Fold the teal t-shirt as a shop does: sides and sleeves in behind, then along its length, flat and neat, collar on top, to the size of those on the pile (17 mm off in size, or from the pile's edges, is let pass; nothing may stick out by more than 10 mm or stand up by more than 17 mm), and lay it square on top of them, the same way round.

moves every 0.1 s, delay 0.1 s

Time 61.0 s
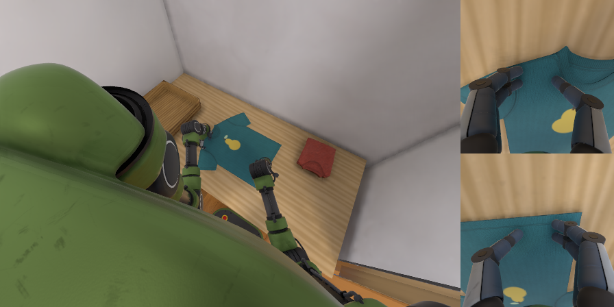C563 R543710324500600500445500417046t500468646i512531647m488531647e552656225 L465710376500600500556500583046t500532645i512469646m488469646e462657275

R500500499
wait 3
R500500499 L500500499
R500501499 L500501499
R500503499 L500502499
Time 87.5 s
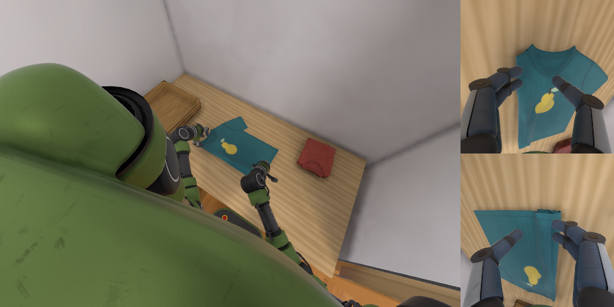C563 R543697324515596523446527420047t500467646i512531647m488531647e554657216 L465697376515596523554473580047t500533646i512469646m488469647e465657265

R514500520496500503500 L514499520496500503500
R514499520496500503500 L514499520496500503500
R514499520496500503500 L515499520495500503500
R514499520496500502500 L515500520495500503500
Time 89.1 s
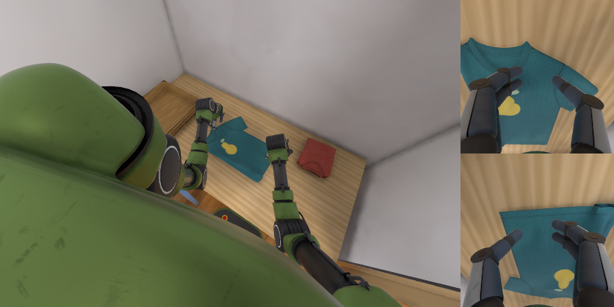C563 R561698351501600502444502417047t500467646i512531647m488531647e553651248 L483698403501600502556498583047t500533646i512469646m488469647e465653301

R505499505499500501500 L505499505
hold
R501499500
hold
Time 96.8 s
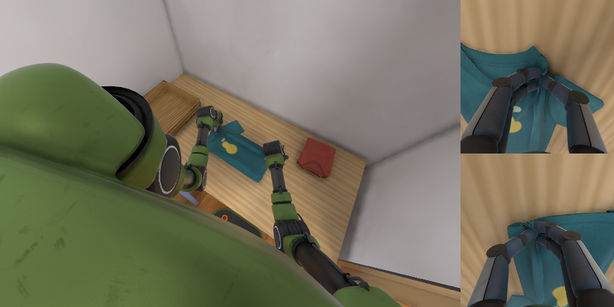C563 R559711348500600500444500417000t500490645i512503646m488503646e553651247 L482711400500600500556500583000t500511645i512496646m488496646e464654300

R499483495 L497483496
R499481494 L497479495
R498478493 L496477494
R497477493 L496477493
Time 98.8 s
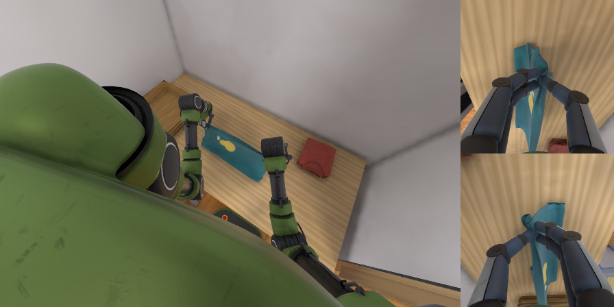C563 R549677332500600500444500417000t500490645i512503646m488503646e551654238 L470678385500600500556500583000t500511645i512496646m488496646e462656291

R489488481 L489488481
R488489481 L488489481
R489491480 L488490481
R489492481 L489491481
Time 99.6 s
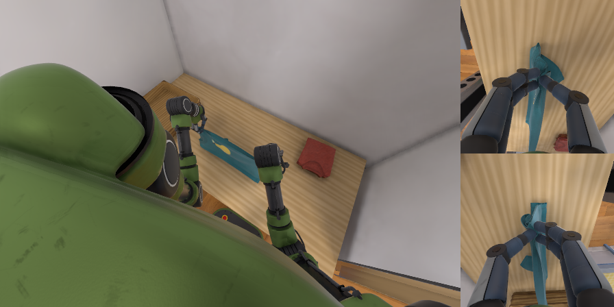C563 R541671320500600500444500417000t500490645i512503646m488503646e550655231 L463671373500600500556500583000t500511645i512496646m488496646e461657283

R497497494 L497497494
hold
hold
R500500498 L500499498
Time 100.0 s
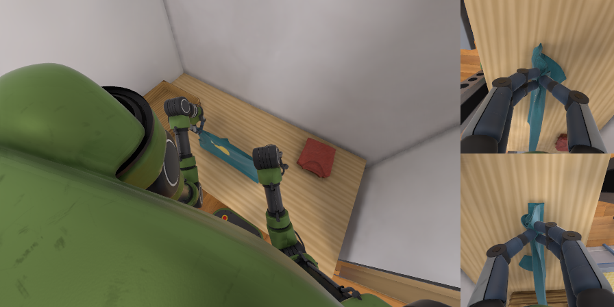C563 R540671319500600500444500417000t500490645i512503646m488503646e550656231 L462671372500600499556501583000t500511645i512496646m488496646e461657283

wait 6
R500498498 L499498498
R499497496 L498497497
R498496494 L497496495
R497495493 L496495493
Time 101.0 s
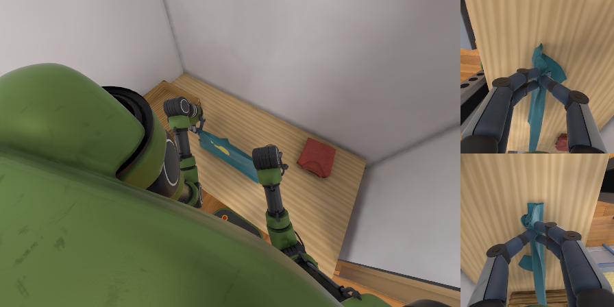C563 R540670318500600500444500417000t500490645i512503646m488503646e550656231 L461670371500600499556501583000t500511645i512496646m488496646e461657283

R496494492 L496494492
R496493491 L496493492501500500500
R496494491 L496493492
R497494491 L495493492
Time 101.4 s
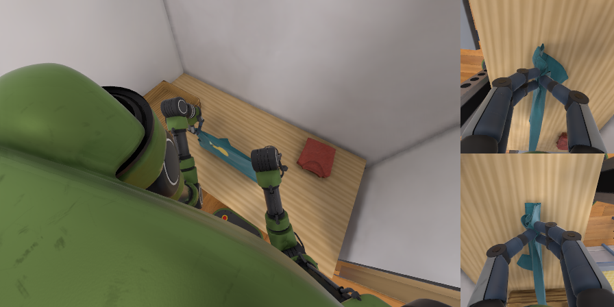C563 R539668316500600500444500417000t500490645i512503646m488503646e550656230 L460668369500600500556500583000t500511645i512496646m488496646e461657282

R497495493 L496494493
R498496494 L497495495
hold
hold
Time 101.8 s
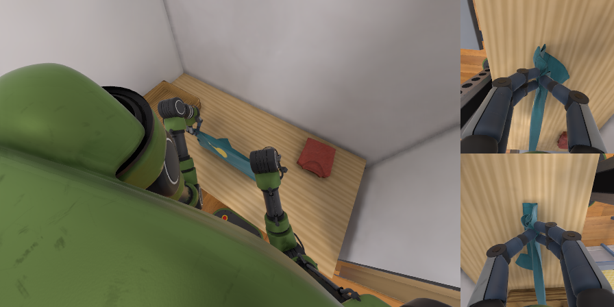C563 R537667314500600500444500417000t500490645i512503646m488503646e550656229 L459667367500600500556500583000t500511645i512496646m488496646e461657281

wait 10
R501500499
L500500499
R501501500 L501501500
R502502501 L502502501
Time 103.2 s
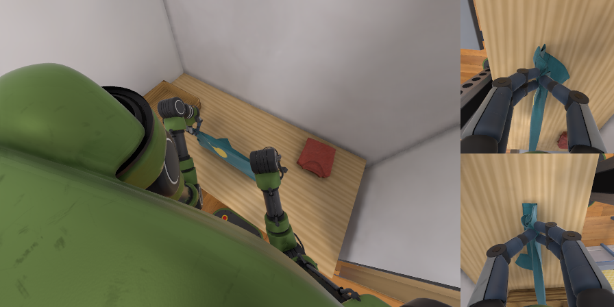C563 R538667314500600500444500417000t500490645i512503646m488503646e550656229 L458667367500600500556500583000t500511645i512496646m488496646e461657281

R503504502499500500500 L503503502499500501500
R504505503499501501500 L503504503
R504507505498501501500 L504506505498500501500
R505508507498500502500 L506508506498500501500
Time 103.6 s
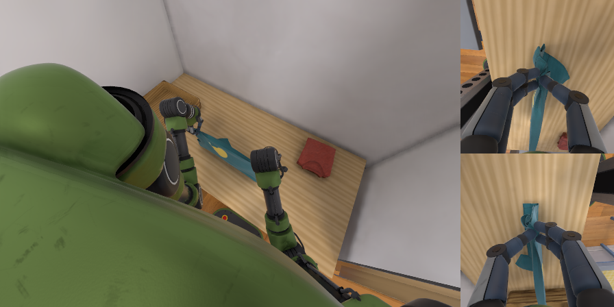C563 R538668315499600499444498417000t500490645i512503646m488503646e550656230 L459668369499600499556501583000t500511645i512496646m488496646e461657282

R506510508498500502500 L507510508497500502500
R508512509498500502500 L508512509497500502500
R508513510497500502500 L508513510497499502500
R508514511497500502500 L508513510497500502500
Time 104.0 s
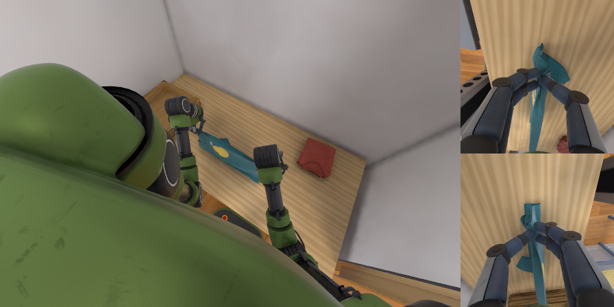C563 R540672318497600496444495417000t500490645i512503646m488503646e550655232 L461672371497600496556505583000t500511645i512496646m488496646e461657284

R508514511497500502500 L508513510497500502500
R508514511497500502500 L508513511497500502500
R509513510497500502500 L508513511498500502500
R509514510497500502500 L508514511498500502500
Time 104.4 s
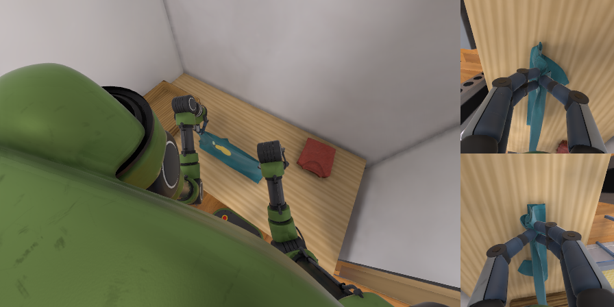C563 R543677323495599491444490418000t500490645i512503646m488503646e551655236 L464677376495599491555510583000t500511645i512496646m488496646e462656288

R509514510498500502500 L508514510498500502500
R508514511498500502500 L508513511497500502500
R508513511498500502500 L509513511497500502500
R509514511497500502500 L508514511497500502500
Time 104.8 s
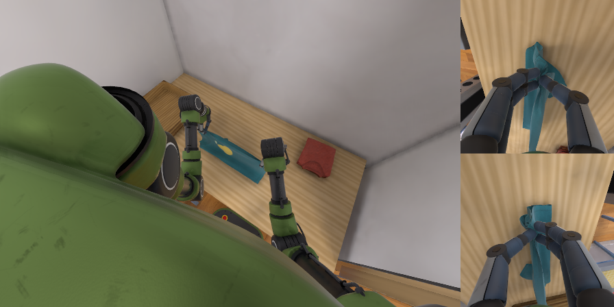C563 R546682326492599488445486418000t500490645i512503646m488503646e551654238 L467682379493599488555514582000t500511645i512496646m488496646e462656291

R509514510497500502500 L508514511497500502500
R509514511497500502500 L508513511498500502500
R508514510497500502500 L508513510498500502500
R508513511497500502500 L508513510498500502500
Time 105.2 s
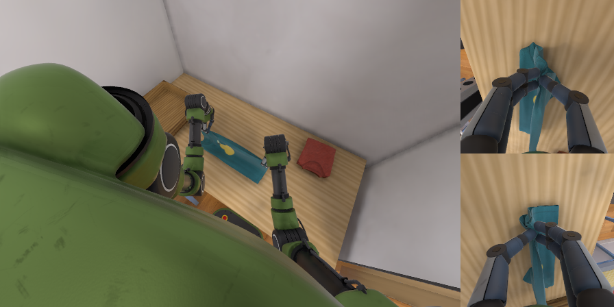C563 R548687330490598484445481419000t500490645i512503646m488503646e552653242 L470687383490598484555519581000t500511645i512496646m488496646e463655295

R509513511498500502500 L509514511497500502500
R509514511498500502500 L509514511497500502500
R509514510498500502500 L508513511497500503500
R508514510497500502500 L508513511497500502500
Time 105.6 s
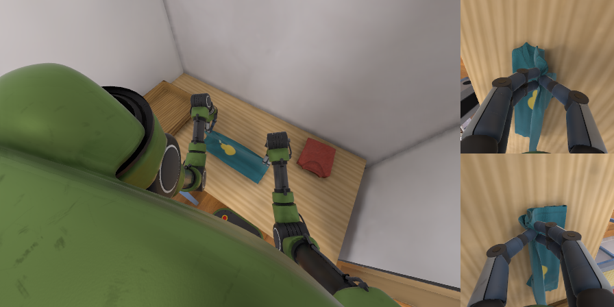C563 R551692335487597481446477419000t500490645i512503646m488503646e553651246 L472692387488597480554523581000t500511645i512496646m488496646e464654300

R508514510497500502500 L508513511498500502500
R508513511497500502500 L508513511498500502500
R509514511498501502500 L508513511498500502500
R509513511498501502500 L508513511498500502500
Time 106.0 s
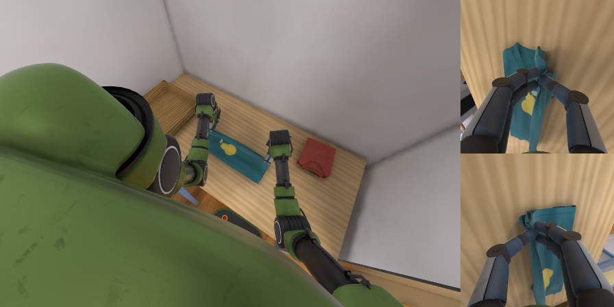C563 R554697339485596477446472420000t500490645i512503646m488503647e554649251 L475697391485596477554528580000t500511645i512496646m488496646e465652305

R509514511 L508513511498500501500
R509513511499500501500 L508513511499500501500
R509513511499500501500t500522488 L508512511499500501500
R508511510499500501500 L508512511499500501500
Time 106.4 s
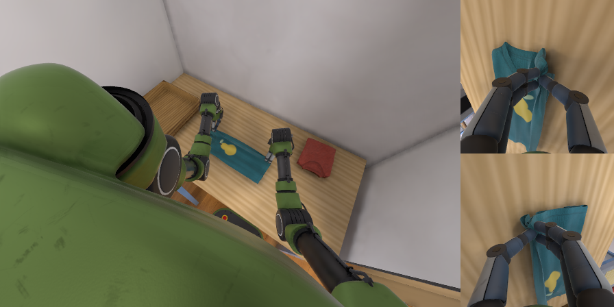C563 R557703343483595474446469421000t500490645i512503646m488503647e555646258 L478703396483595474553531579000t500511645i512496646m488496646e467649311

R507511509499500501500 L508510510499500501500
R507509508 L507509508499500501500
R506508507499500500500 L506508507
R505506505 L504506505
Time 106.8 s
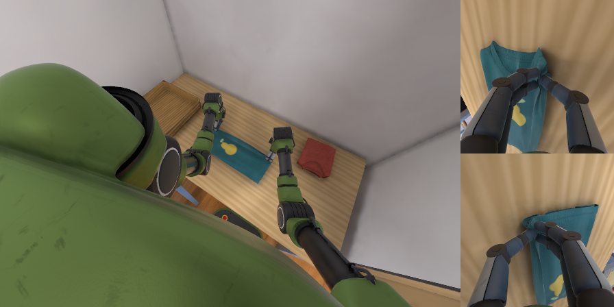C563 R559707346482594473447467422000t500490645i512503646m488503647e556644261 L481707399482594472553533578000t500511645i512496646m488496646e468648315

R504505504 L503504504
R503503502500500501500 L502502502500500500500
R502501501 L502502501
R501500500
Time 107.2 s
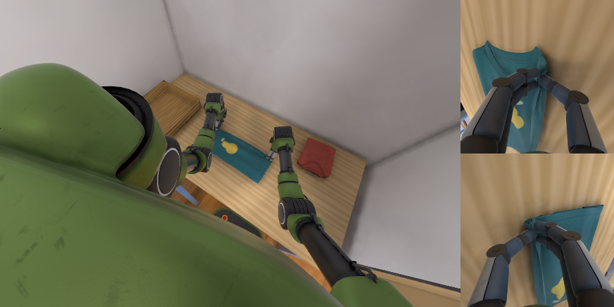C563 R561709348481594472447466422000t500490645i512503646m488503647e557643264 L482709401482594472553534578000t500511645i512496646m488496646e469647317

hold
hold
L500499499
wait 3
R500499498 L500498498
R499497497 L499497497
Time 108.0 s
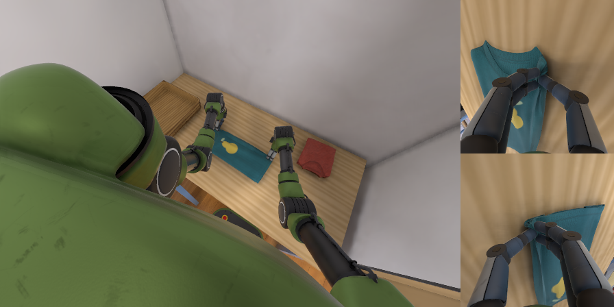C563 R561709349481594472447466422000t500490645i512503646m488503647e557642264 L482709402482594472553534578000t500511645i512496646m488496646e469646318

R498495495501500499500 L498495495
R497493493 L496492494501500500500
R496491492501500499500 L495490492502500500500
R494488490502500499500 L494487490502500499500
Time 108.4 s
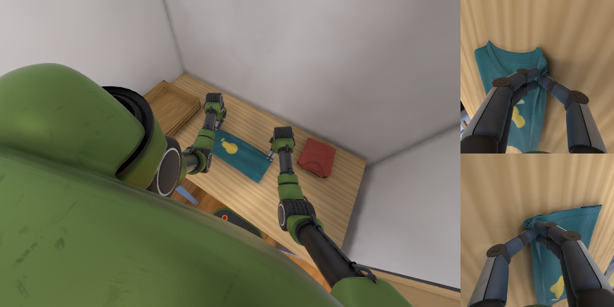C563 R560708347482594473447467422000t500490645i512503646m488503647e557643263 L481708400482594472553533578000t500511645i512496646m488496646e469647317

R493486488502500498500 L493485488502500499500
R492483486502500498500 L492483486503500498500
R492482484502500498500 L491482485
R491481484503499498500 L490481484503500498500
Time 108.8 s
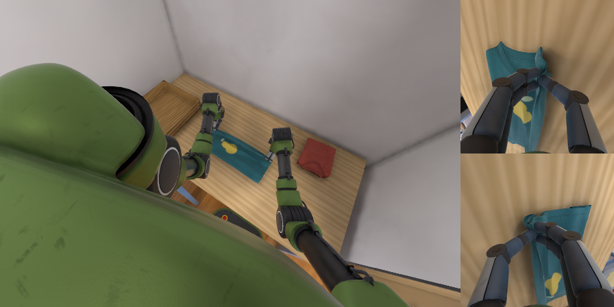C563 R558703344484596475446470421000t500490645i512503646m488503647e555646258 L479703397483596475553530579000t500511645i512496646m488496646e467649312

R490481483503499498500 L490480484503500499500
R490481483503500498500 L490480484503500498500
R490481483503500498500 L490480484503500498500
R490481483503500498500 L490480484503500498500
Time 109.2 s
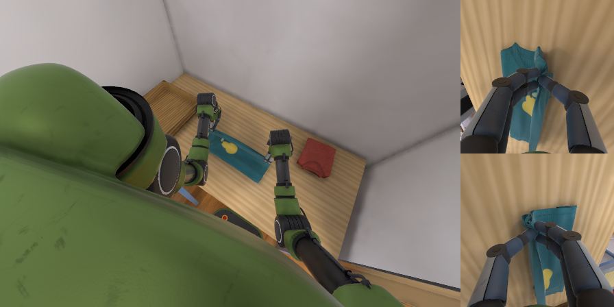C563 R554696339486597479446475420000t500490645i512503646m488503647e554649251 L475696392486597479554525580000t500511645i512496646m488496646e465652305

R490481484503500497500 L490480484504500498500
R490481484504500497500 L490481483504500498500
R490481483504500498500 L490481483504500497500
R491481483504500498500 L490481483503500498500
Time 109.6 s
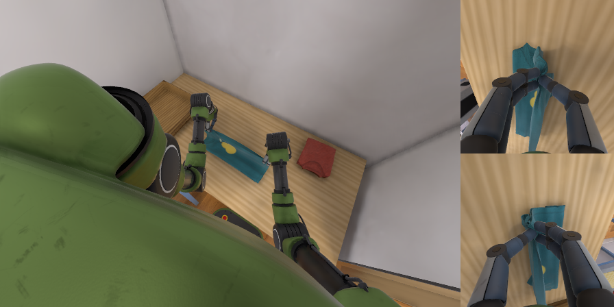C563 R551690334490598484445481419000t500490645i512503646m488503647e552652245 L472690387488598484555520581000t500511645i512496646m488496646e464654299

R490481483503500498500 L490480484503500498500
R490481484503500497500 L490480484503500498500
R490481484503500497500 L490480484504499497500
R490481483503500498500 L490481483504500497500
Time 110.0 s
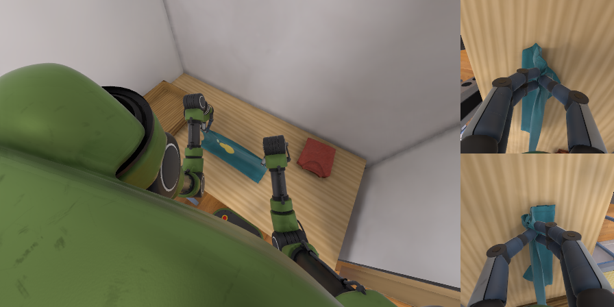C563 R547683328492599488445486418000t500490645i512503646m488503647e551653240 L468683382491599488555515582000t500511645i512496646m488496646e463655294

R490480483504500498500 L490481483504500498500
R490481483504500498500 L490481483503500498500
R490481483504500497500 L490481484503500498500
R490482483503500497500 L490481484503500498500
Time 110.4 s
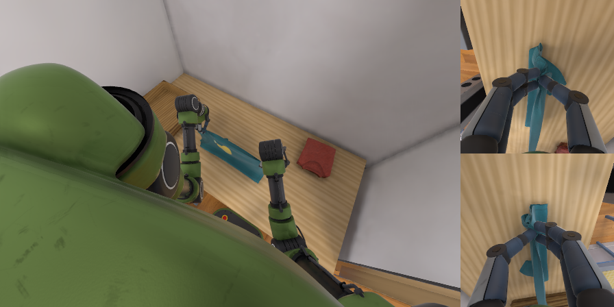C563 R544677323495600493444492417000t500490645i512503646m488503646e551655236 L465677376494600493555509583000t500511645i512496646m488496646e462656288

R490483482503500498500 L490483484503500498500
R489485481503500498500 L490484484503500498500
R488487480503500498500 L491486484503500498500
R488489479502500498500 L491488484503500498500
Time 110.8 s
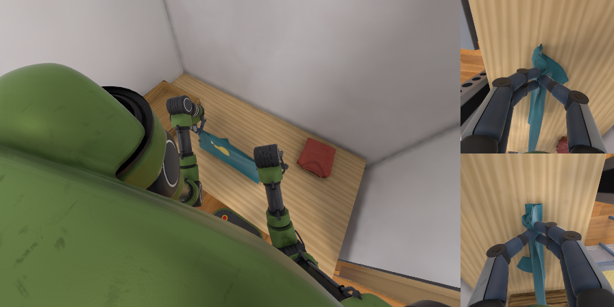C563 R540671318498600497444497417000t500490645i512503646m488503646e550655231 L461671371497600497556504583000t500511645i512496646m488496646e461657284

R488491480502500499500 L491490485503500498500
R489496482500500500500 L492496487500500500500
R491502485498500501500 L494502489498500501500
R493507488497500502500 L495507492497500502500
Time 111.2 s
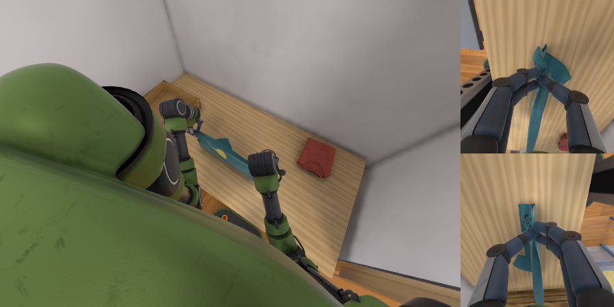C563 R536669312500600499444499417000t500490645i512503646m488503646e550656227 L459668367499600499556502583000t500511645i512496646m488496646e462657280

R495509490497500502500 L496509494497500502500
R496508492497500502500 L497507495497500502500
R497505493 L498505496
R498503495498500501500 L499503497
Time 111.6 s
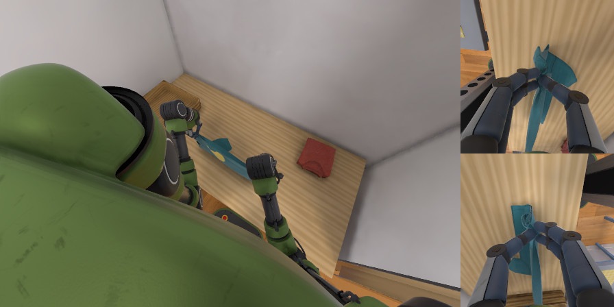C563 R534672308497600495444494417000t500490645i512503646m488503646e550656225 L457671365497600495556506583000t500511645i512496646m488496646e462657279

L500502497499500501500
R500501498 L500500498
hold
hold
